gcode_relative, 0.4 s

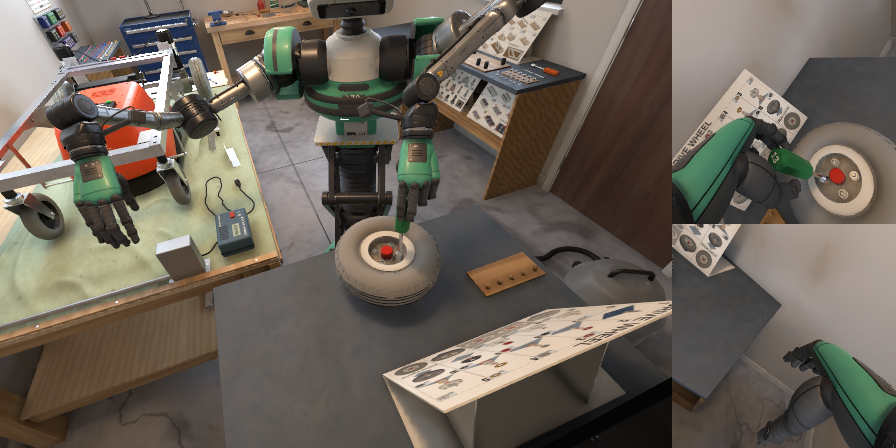R 583 -436 281, 0 0 -100, 89 46 0, 95, tips 15 -8 124, 21 102 126, 4 102 125, -12 103 122, -27 100 104. L 510 121 258, 0 -1 -100, -100 4 0, 39, tips 15 -20 124, 23 -74 125, 6 -74 126, -10 -40 66, -21 -39 59. Base. Camera 1016 50 690, -72 -11 -69, -8 99 -7

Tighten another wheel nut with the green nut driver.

T1 G91 G1 X0.0 Y0.0 Z0.0 A0.0 B0.0 C0.0 S95.4
T2 G91 G1 X0.3 Y0.1 Z-0.2 A-0.3 B0.5 C43.8 S39.0
